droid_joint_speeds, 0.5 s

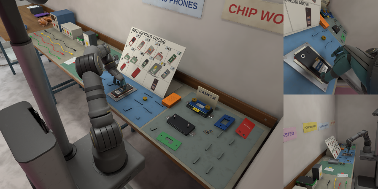R joints -73 36 -26 79 -9 96 139, 345 282 55, 0 0 -100, 0 -100 0, 40, tips 13 3 100, 12 74 100, 5 37 62. Torso joints 474. Base. Camera -171 -419 704, 54 55 -63, 72 -69 1

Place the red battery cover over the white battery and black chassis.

[0.21, -0.37, -0.17, 0.51, -0.22, -0.39, -0.29, 0.94, 0.005, 0.051, -0.008, 0.007, -0.052, -0.012, 0.000, 0.000, -0.006, 0.000, 0.000, 0.000, 0.000]
